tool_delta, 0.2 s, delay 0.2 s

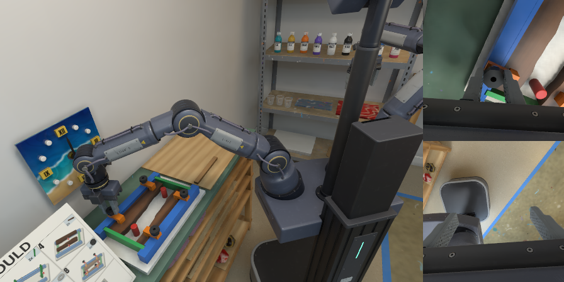R 628 455 1048, 0 100 0, 98 0 20, 110. L -393 642 567, 0 100 0, 99 0 -11, 29. Base. Camera 1591, -4 56 83, 100 7 0

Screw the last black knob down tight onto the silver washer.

R500500500 L500500500500500501511 B500500500
